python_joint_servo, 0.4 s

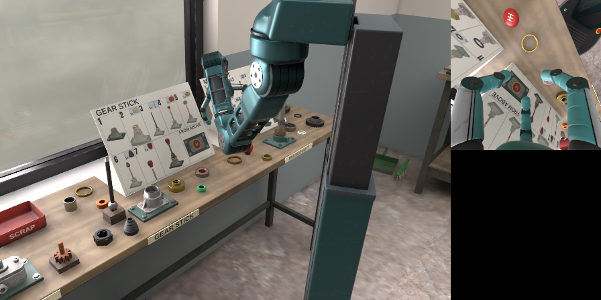R joints 52 33 112 -28 -110 -155, 312 -385 169, 0 0 -100, 11 99 -1, 61, tips 0 -39 152, 33 19 152, -34 19 153. Torso joints 642. Base. Camera -14 905 739, 20 -86 -46, -97 -24 2
arm.servo_j([0.916, 0.569, 1.949, -0.496, -1.925, -2.701])
arm.gripper.move(0.061)
arm.move_thumb(0.000, -0.039, 0.152)
arm.move_index(0.033, 0.019, 0.152)
arm.move_middle(-0.034, 0.019, 0.153)
torso.move(0.642)
base.move(0.000, 0.000, 0.000)

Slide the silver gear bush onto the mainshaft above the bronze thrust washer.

arm.servo_j([0.691, 0.462, 2.089, -0.454, -1.949, -2.755])
arm.move_middle(-0.033, 0.019, 0.152)
